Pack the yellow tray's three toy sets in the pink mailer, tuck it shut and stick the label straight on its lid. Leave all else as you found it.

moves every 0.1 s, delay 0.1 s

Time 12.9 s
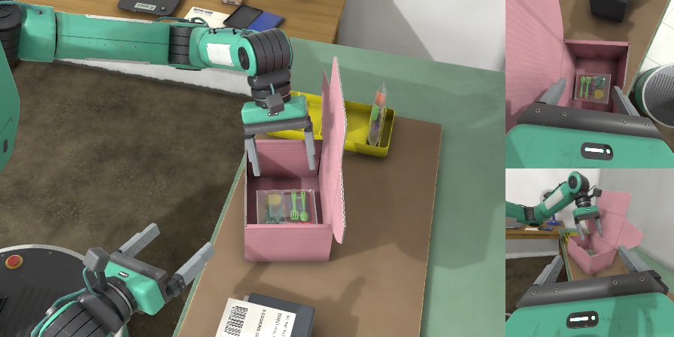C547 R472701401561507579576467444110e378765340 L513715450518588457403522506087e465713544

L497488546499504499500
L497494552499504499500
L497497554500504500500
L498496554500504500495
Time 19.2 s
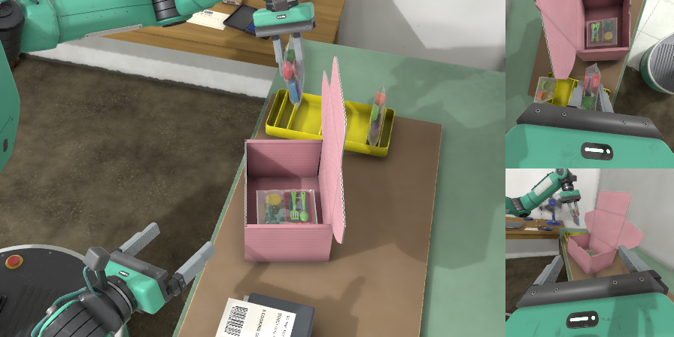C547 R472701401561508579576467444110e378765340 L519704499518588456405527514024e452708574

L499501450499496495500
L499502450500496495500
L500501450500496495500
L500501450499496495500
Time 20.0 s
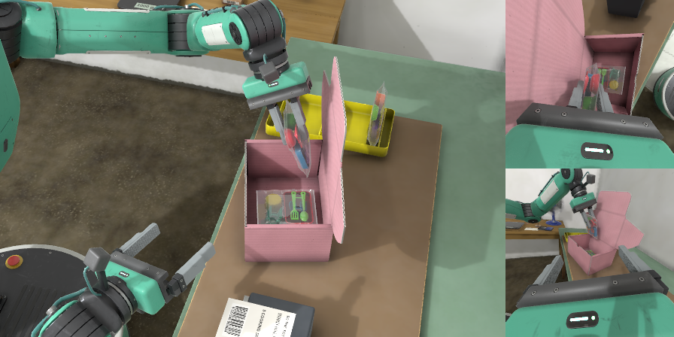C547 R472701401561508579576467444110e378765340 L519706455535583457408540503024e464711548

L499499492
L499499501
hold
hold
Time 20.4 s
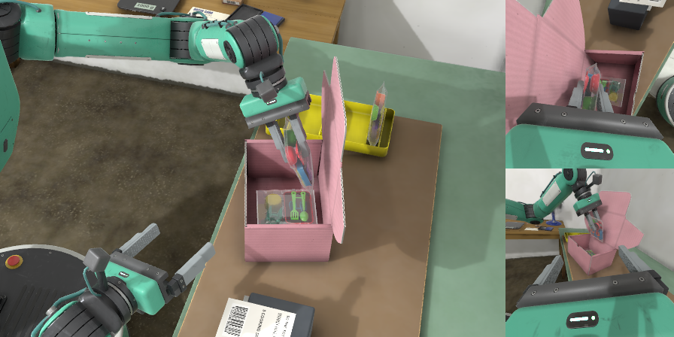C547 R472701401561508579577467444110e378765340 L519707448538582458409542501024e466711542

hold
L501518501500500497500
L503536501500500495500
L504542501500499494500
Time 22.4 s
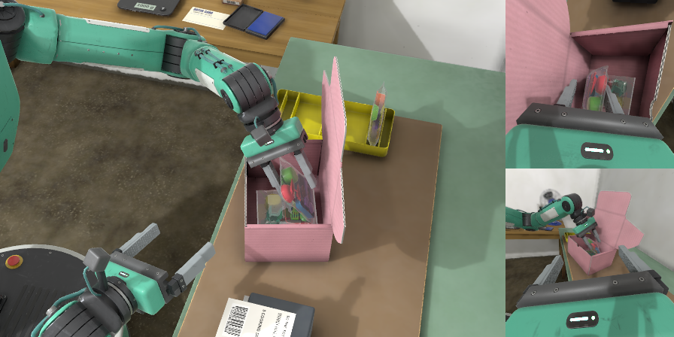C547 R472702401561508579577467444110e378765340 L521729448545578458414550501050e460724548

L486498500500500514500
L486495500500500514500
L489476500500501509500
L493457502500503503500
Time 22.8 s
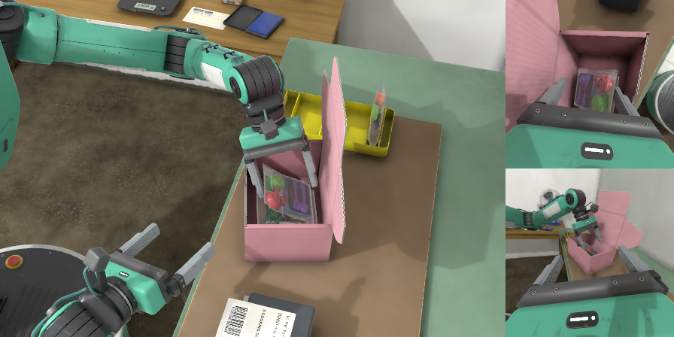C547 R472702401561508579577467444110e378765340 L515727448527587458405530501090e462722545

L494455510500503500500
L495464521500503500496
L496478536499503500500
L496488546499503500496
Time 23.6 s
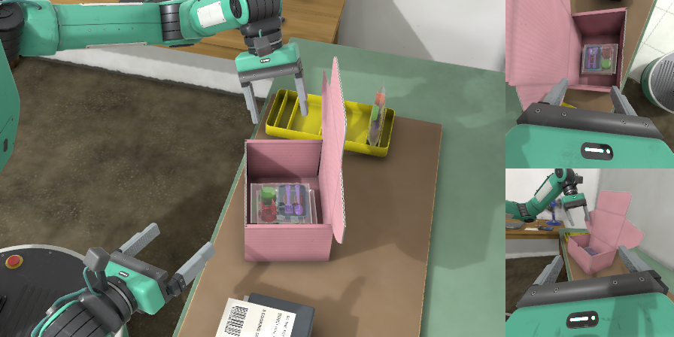C547 R472701401561508579577467444110e378765340 L512707477522587455405529510083e458713562

L496494553500503500500
L497495551500503500497
L501496547500503500500
L507497541500503500500
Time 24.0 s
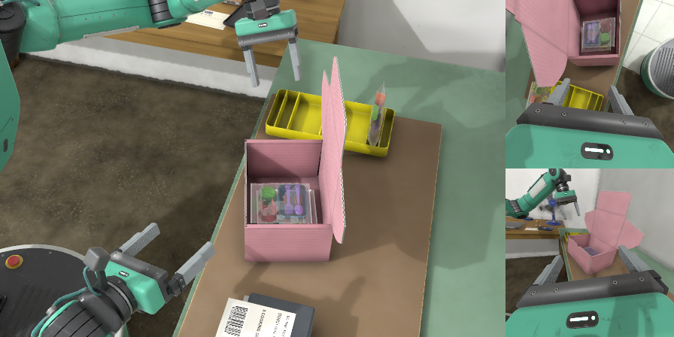C547 R472701401561508579577467444110e378765340 L512705497520586454405530513075e448711578

L516500531501503500500
L526503520501503500500
L537505507500503500500
L544507498500503500500
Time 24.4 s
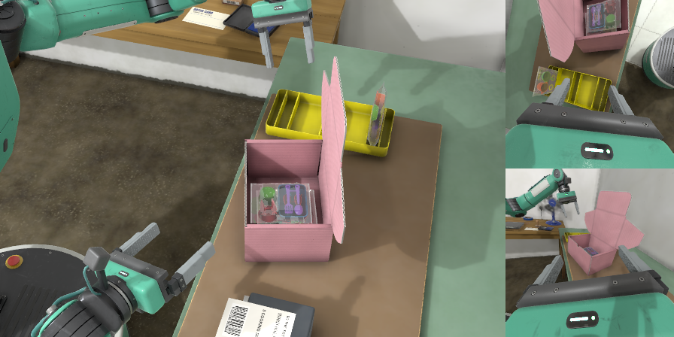C547 R472701401561508579576467444110e378765340 L521706512518587453406529519075e446709581

L548509493500503500500
L550510491500502500500
L550510491500502499500
L550509490500503499500
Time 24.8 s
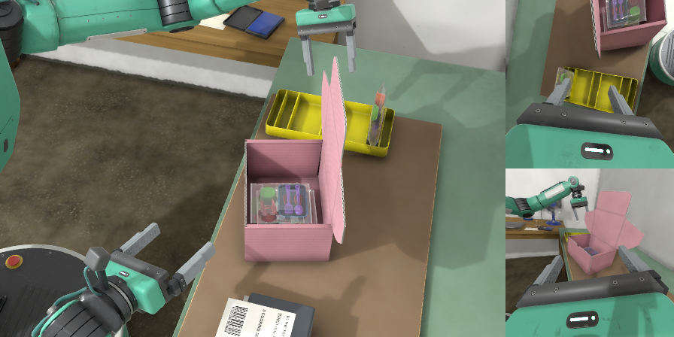C547 R472701401561508579576467444110e378765340 L543710510515587452407528523075e456706567

L546508491
L543507491501502499500
L530505494
L513501496
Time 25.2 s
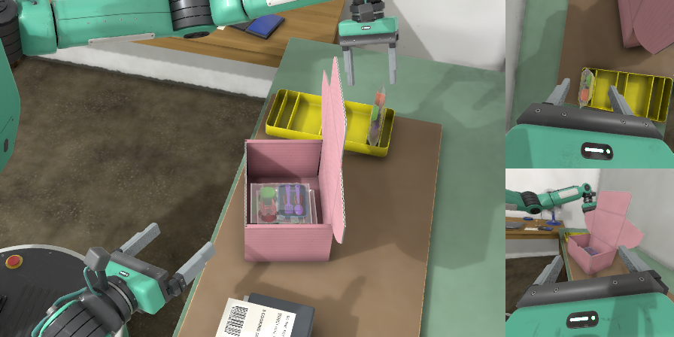C547 R473702401561508579576467444110e378765340 L563714507513586451408529527075e467696548

hold
L499499500
hold
L499499499500500500500
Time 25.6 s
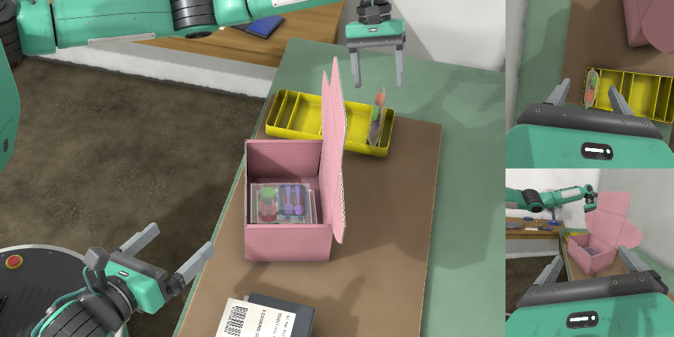C547 R472701401561508579576467444110e378765340 L565715507514587452408529527075e469693543

L498502499500500500497
L498516499501500503500
L499531498501500506497
L499536496502500507500
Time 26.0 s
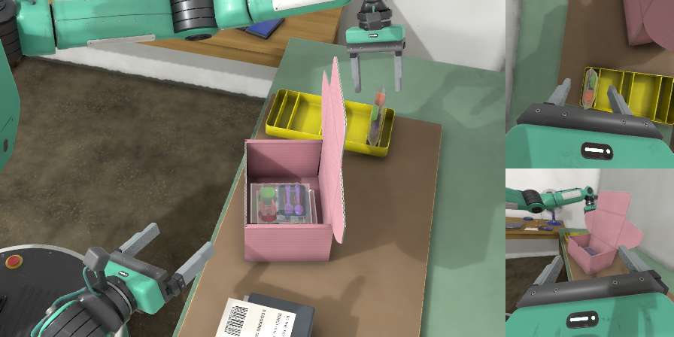C547 R472701401561508579576467444110e378765340 L565720506511588453407526527070e469694542

L498534496502500506485
L498525498501500504500
L498517500501500502500
L497508500
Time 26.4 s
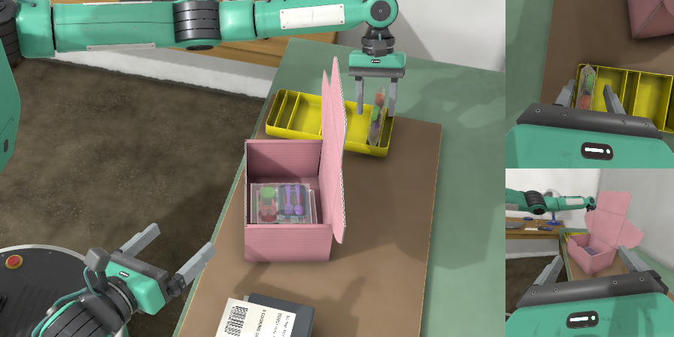C547 R472701401561508579577467444110e378765340 L566733505504589455405518527055e471694534

L497502500
hold
L498498500500500500464
hold
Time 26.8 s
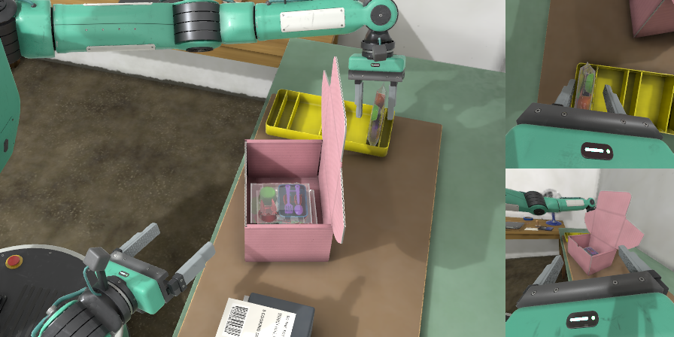C547 R472701401561508579577467444110e378765340 L566735505503589455405517527055e471695533

hold
hold
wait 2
L497499500500500500494
L496496500
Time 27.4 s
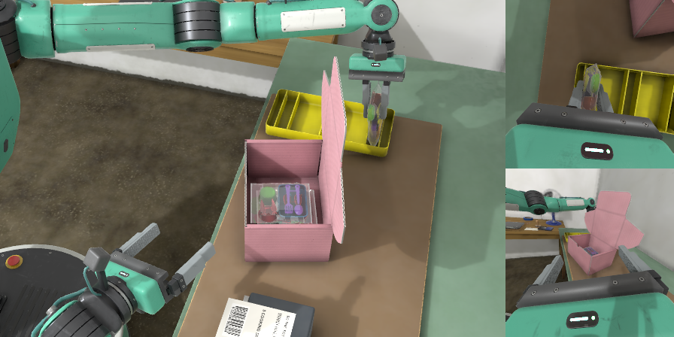C547 R472701401561508579577467444110e378765340 L566735505503589455405517527024e471694533

L494481500
L491465501
L488454502500498498500e496495521
L484453501500497497500e494499527
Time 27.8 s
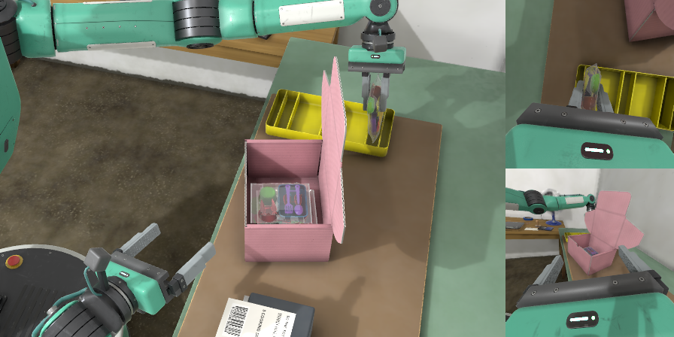C547 R472702401561508579577467444110e378765340 L564727505503589455405517527024e470693536

L474462502499497497500e489511535
R499499500 L464473503499497497500e484520541
L456482506499497497500
L450485507499497497500
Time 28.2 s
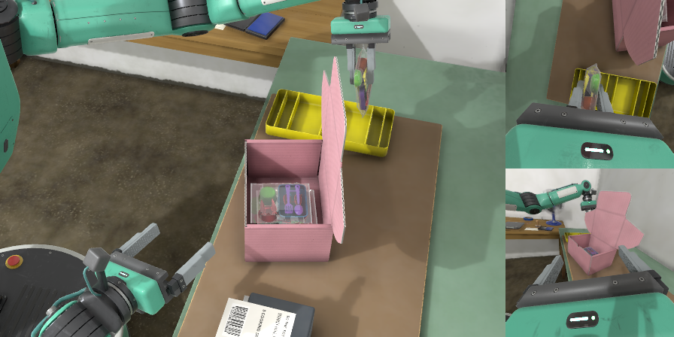C547 R472701401561508579577467444110e378765340 L554711506510589456405522523024e465698553

L448487507499496497500
L449488505499496497500
L456490497499497498500
L465492487500497498500
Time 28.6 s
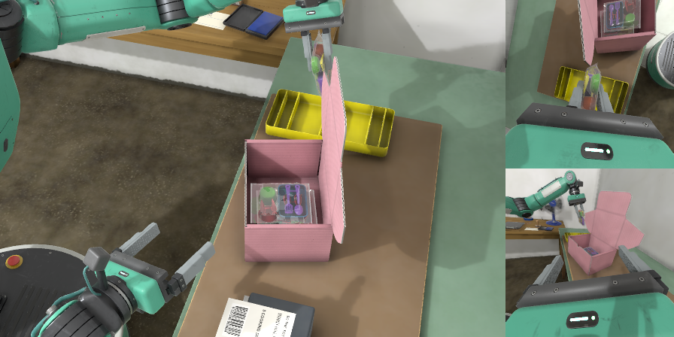C547 R472701401561508579577467445110e378765340 L532706509518588455405528516024e453707572

L477496472500497497500
L487499460499497497500
L494501451499497497500
L498501448500496497500
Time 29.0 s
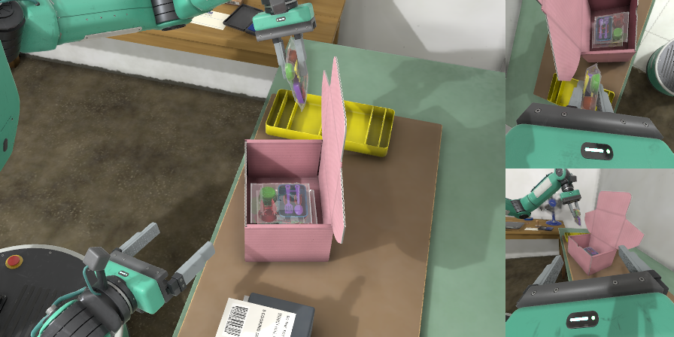C547 R472701401561508579576467444110e378765340 L521704498524586456406532512024e452710573

L499502446500496496500
L499502446499497496500
L499502446499497496500
L499502446499496496500
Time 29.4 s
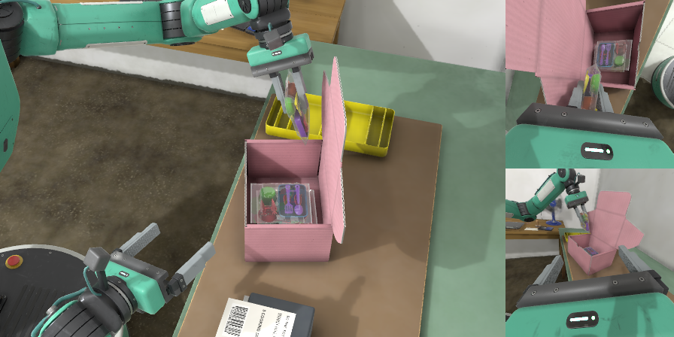C547 R472701401561508579577467444110e378765340 L520705474530585457407537507024e459712560

L499502446499496497500
L499501449500496497500
L499500468500498497500
hold
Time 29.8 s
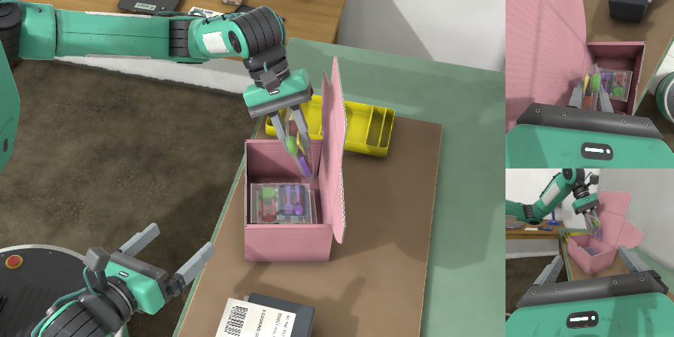C547 R472701401561508579576467444110e378765340 L520706451537583458409541501024e465712543

hold
L499499502
L499501500
L500513500500500495500
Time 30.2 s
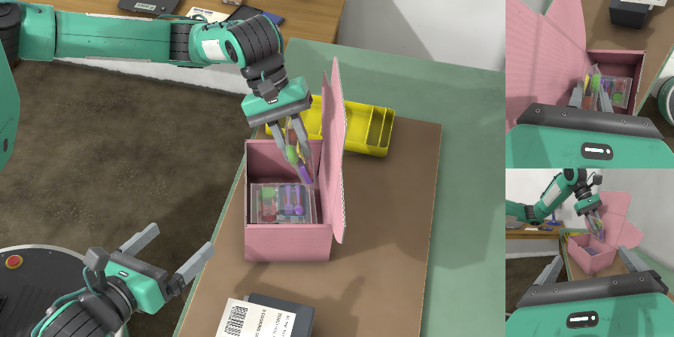C547 R472701401561508579577467444110e378765340 L519706448538582458409543501024e466712541

L500526501500500490500
L500531501500500489500
L500528501500500490500
L500522500500500494500
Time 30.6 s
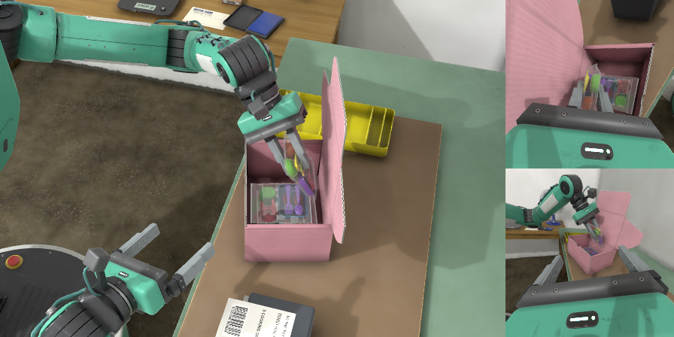C547 R472701401561508579577467444110e378765340 L520716448547577458415552501024e463719545

L499516500500499498526
L499508501
L499502501
hold
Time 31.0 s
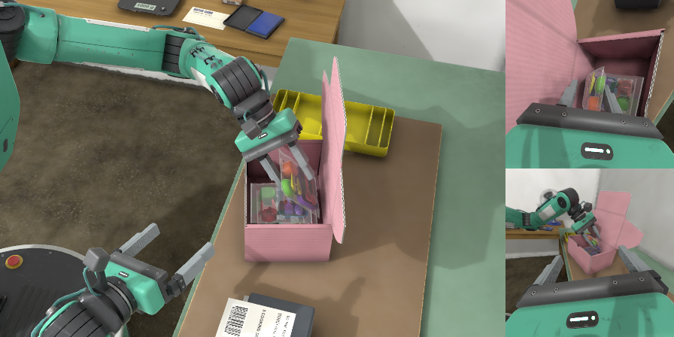C547 R472701401561508579577467444110e378765340 L520724448552574458418557500050e460724548

L499499500
hold
hold
R514492502493498503500 L494499500500501506540
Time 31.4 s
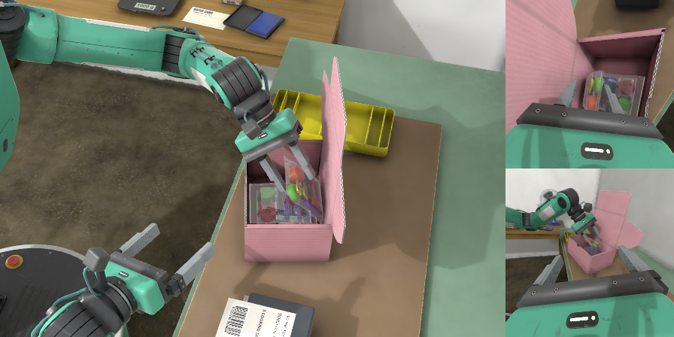C547 R472701401561508579577467444110e378765340 L520724448552574458418557500050e460724548

R530486503485497505500 L488499500500501512500
R536484503482497506500 L487499500500500514500
R534486502482497506500 L487496501500500514500e505493494
R533486502483497506500 L488477501499501510500e507486496
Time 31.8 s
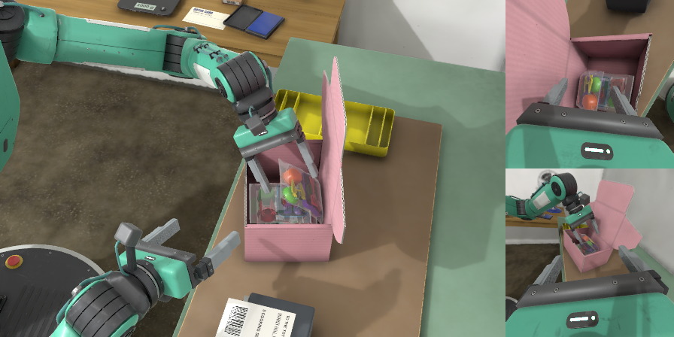C547 R483697402557525579581464453110e395751335 L516724448540581458411545500090e461723546

R533487502483497507482 L491459505498501505494
R533489501482497507500 L495460517497501502500
R534490501482497506469 L499469530497501502494
R534492502483497506500e537457517 L502477541497501502500
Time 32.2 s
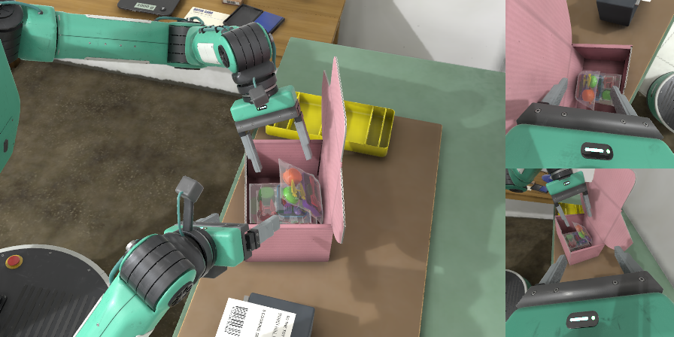C547 R499692402548551571587462468092e414730334 L513711451532584455407536501084e463715546

R534493501483497506482 L503481547497501502493
R534494501483497506500 L503484549498501502500
R534495500483497506500 L503483549498500502494
R533497500483497505500 L502483548497500502500
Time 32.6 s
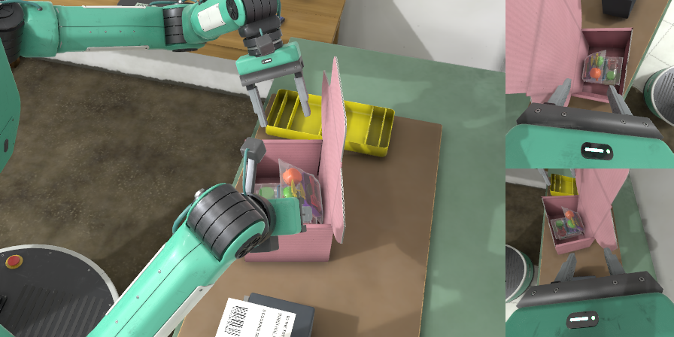C547 R514689402538572558592465482055e429710342 L515702471528583452405532501071e459713559

R534498500482497505500 L502483549497501502493
R534499500482497506500 L503483548498501502500
R531500499484497505500 L506484545498501502497
R518500499490498503500 L514487534498501501500
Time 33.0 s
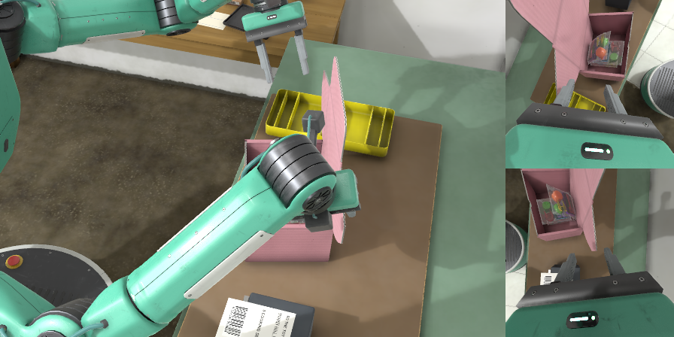C547 R528689402529586541595471494055e440689355 L516696490526582449405530500058e453710571

L524491520498501501500
L535497504498501502500
L540501495498501502500
L527502495
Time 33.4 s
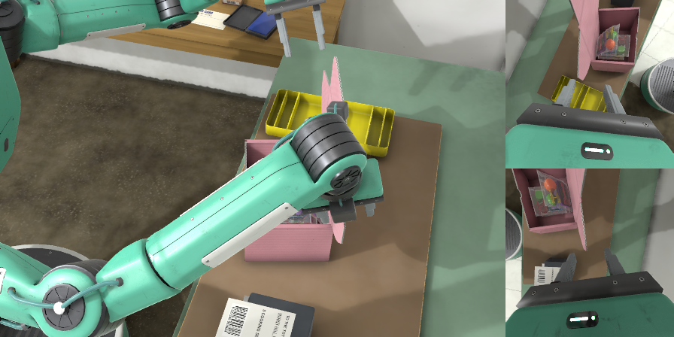C547 R534689401524592531597475500055e442682362 L528691503522580445404527501055e455706570

R499500500
hold
hold
L499499498
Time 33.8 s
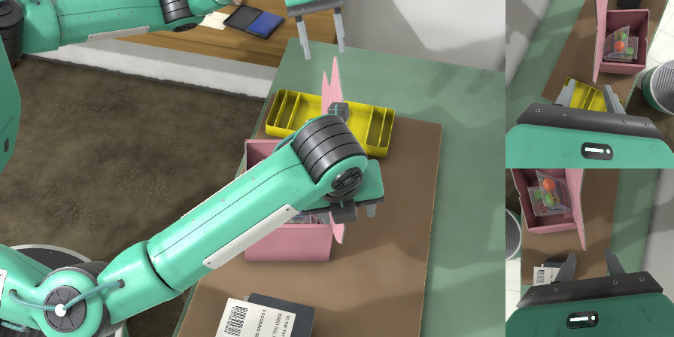C547 R535689402524592531597474500055e442682362 L535692502521580444403526501055e458704566

hold
R498499499 L499499498
R497499499 L499499497
hold
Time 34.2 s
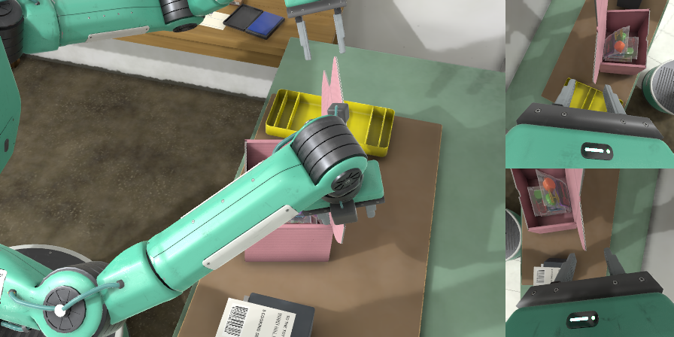C547 R535689401524592531597474500055e442682362 L535692502521580444403526501055e458705566

R498499498
hold
hold
L479500491501499499468
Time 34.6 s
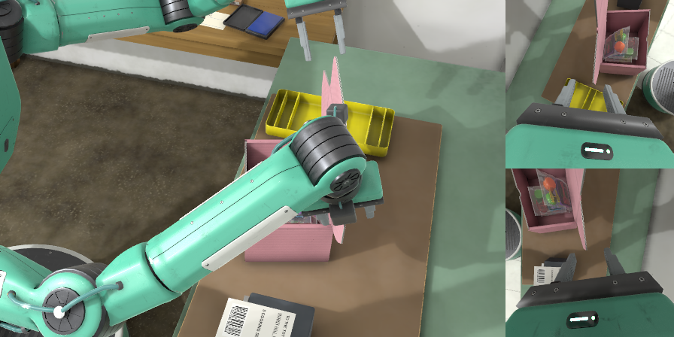C547 R534689401524592531597474500055e442683362 L535692501521580444403526501055e458705566

L461503482502499498460
L461506476503499498460
L470508471503499498470
L482513463503499499500
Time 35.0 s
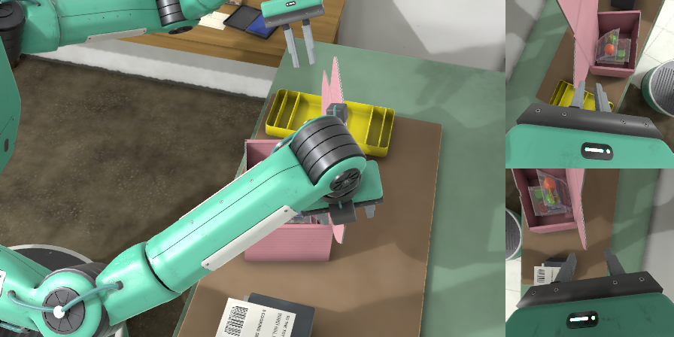C547 R534689401524592531597474500055e442683362 L525694496524581446404528500019e455709569

L493516458503500499500
L500517455503500498500
L502517454503499498500
L503518454502499498500
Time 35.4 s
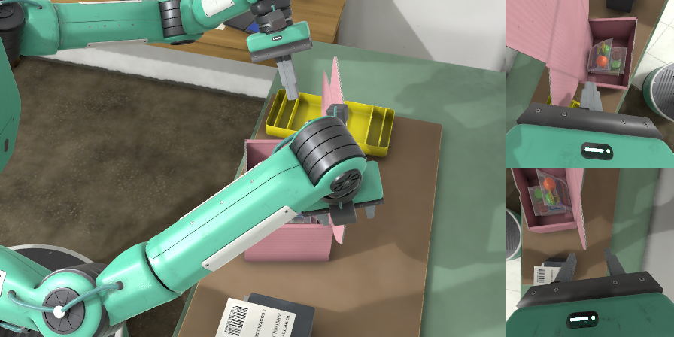C547 R535689401524592531597475500055e442683362 L519701477527583450405531501000e458712561

L503518454502499498500
L503520458502499498500
L504521464502499498500
L505524474
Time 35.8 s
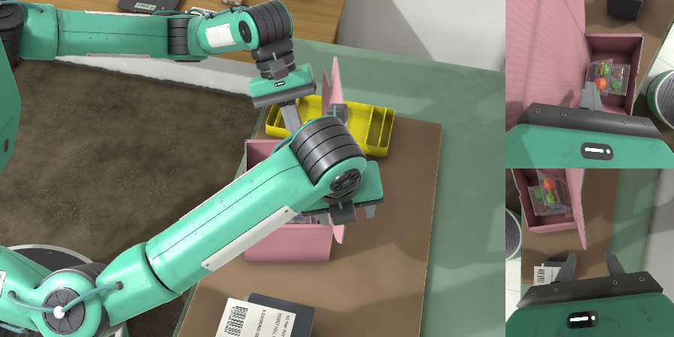C547 R534689401524592531597474500055e442683362 L520710457529584454406533500000e463715548

L505524482
L501523491
L496520497
L492515500500500501500
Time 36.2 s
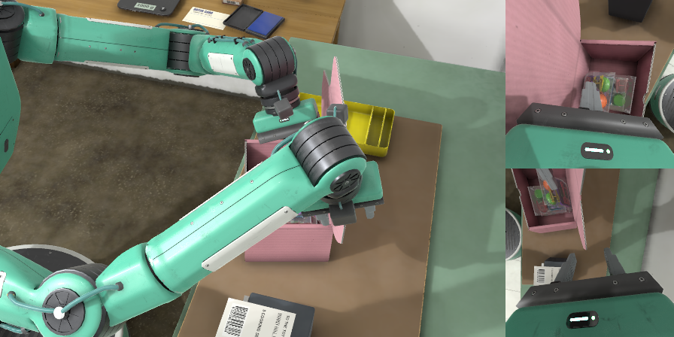C547 R534689401524592531597474500055e442683362 L522721449530584455406534500000e463720543

L489510500
L489507499500500502500
L489506500500500503500
L490506500500500503500
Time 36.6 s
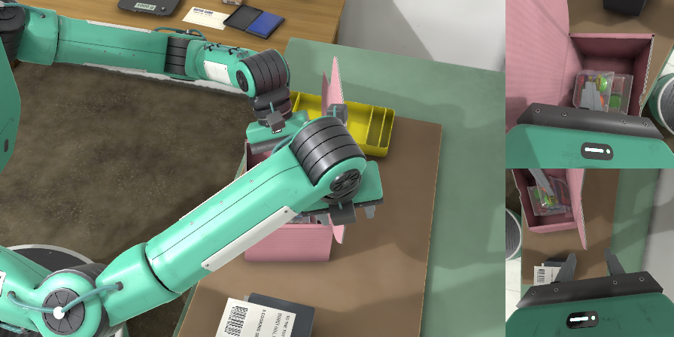C547 R534689401524592531597474500055e442683362 L518726448529584455405532500000e461723544

L492506500500500503500
L493506500500500503500
L493505500500500503500
hold
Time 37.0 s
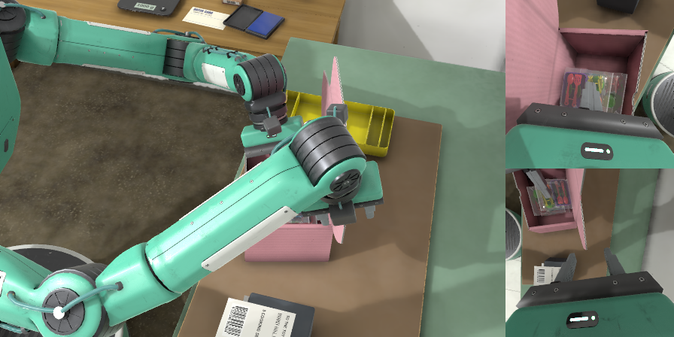C547 R534689401524592531597474500055e442683362 L515730448525586455404528500000e460725545

L498498500500500501500
L497488500500500503500e505490498
L495477500500500505500e508485495
L495471500500500505500
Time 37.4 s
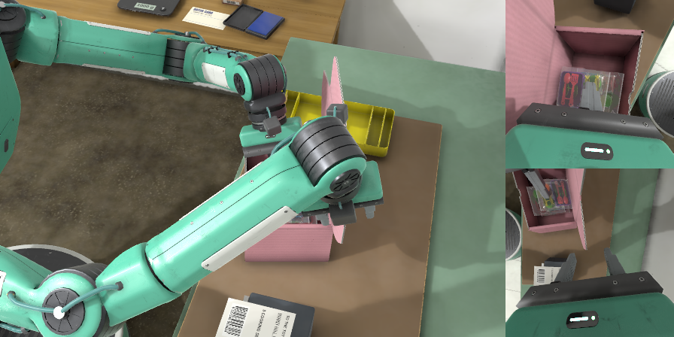C547 R534689401524592531597474500055e442683362 L514729448521587455403524500000e461724545

L494474499500501505500
L496484499
L498494500500500501500
L499499500
